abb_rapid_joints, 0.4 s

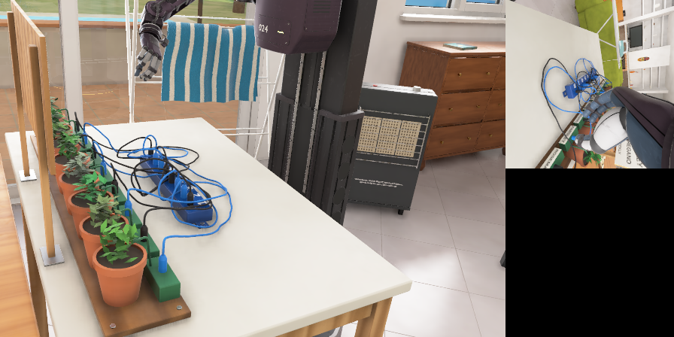R joints 90 115 -118 125 -57 35 61, 296 -335 192, 57 -4 -82, 7 100 0, 27, tips 13 20 105, 20 59 105, 5 59 105, -8 34 55, -18 33 50. Torso joints 738. Base. Camera 1027 878 536, -65 -65 -40, -73 68 9
MoveAbsJ [90.0,114.9,-118.2,125.0,-57.1,34.7,61.4], vmax, fine, tool0;
g_MoveTo 26.5;
Set_thumb [12.5,19.8,104.6];
Set_index [20.2,58.9,105.3];
Set_middle [5.5,59.0,104.9];
Set_ring [-8.2,33.6,55.5];
Set_little [-18.0,33.0,50.2];
Set_torso [737.6];
Set_base [0.0,0.0,0.0];

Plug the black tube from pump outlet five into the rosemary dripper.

MoveAbsJ [89.9,115.3,-118.1,125.1,-56.8,35.0,61.0], vmax, fine, tool0;
g_MoveTo 26.7;
Set_thumb [12.7,19.7,104.6];
Set_middle [5.5,59.1,104.9];
Set_ring [-8.3,34.1,55.1];
Set_little [-17.7,33.1,49.6];
